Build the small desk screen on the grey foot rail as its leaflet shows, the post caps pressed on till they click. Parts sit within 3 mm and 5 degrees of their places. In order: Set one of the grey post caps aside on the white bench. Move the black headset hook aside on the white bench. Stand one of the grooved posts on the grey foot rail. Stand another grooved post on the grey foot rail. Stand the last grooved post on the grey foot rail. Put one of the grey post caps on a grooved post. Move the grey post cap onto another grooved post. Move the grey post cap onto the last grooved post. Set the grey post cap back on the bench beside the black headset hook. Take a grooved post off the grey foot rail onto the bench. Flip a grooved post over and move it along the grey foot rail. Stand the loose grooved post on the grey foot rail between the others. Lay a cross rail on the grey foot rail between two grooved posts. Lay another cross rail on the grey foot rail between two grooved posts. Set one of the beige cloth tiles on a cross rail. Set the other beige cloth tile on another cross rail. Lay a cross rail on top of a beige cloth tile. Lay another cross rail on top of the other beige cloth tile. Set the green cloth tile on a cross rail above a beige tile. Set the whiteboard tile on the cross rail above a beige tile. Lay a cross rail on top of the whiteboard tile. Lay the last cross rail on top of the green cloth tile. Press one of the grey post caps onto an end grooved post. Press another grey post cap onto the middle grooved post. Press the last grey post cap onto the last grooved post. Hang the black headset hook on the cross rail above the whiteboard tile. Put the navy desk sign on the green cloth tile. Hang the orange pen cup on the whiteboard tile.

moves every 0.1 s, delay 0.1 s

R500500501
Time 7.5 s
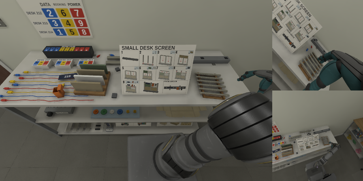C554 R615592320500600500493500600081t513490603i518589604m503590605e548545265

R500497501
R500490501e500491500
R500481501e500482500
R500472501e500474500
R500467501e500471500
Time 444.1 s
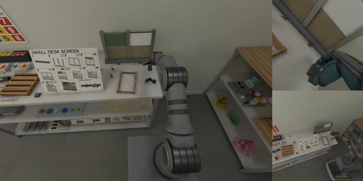C554 R529653419500600500494500600027t513520605i518559605m503559605e538576319

R503422489
R503422487498500498500t501509498
R503422486
R503422485498500498500
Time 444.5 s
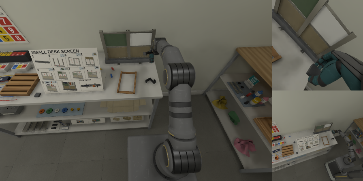C554 R530629416502600499494501600027t513520605i518559605m503559605e538567312

R504422484
R505423482498500498500
R506425482498499498500
R508434483497499497500
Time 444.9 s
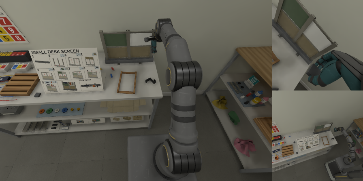C554 R531605411504600498494503600027t513520605i518559606m503559605e538562307

R509445485497499497500
R507464489
hold
hold
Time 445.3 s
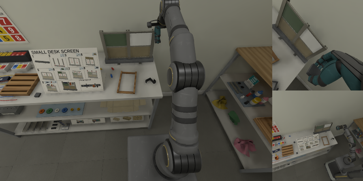C554 R534589406507600495493505600027t513520605i518559606m503559605e539562307

hold
R501499500
hold
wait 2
B502504500
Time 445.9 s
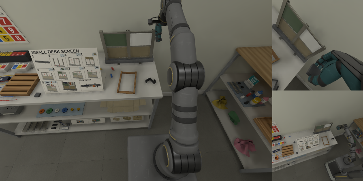C554 R534588406507600495493506600027t513520605i518559606m503559605e539562307

B507511500
B512520500
B517528500
B521536499
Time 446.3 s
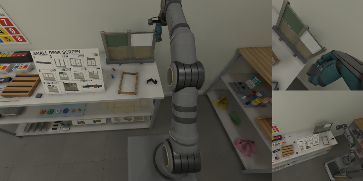C554 R534588406507600495493506600027t513520605i518559606m503559605e538562308

B525542499
B529548500
B532553500
B535558499
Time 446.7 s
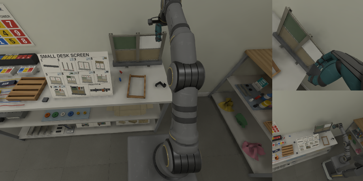C554 R534588406507600495493506600027t513520605i518559606m503560605e535562309

B536560499
B537562499
B538563499
B538562500
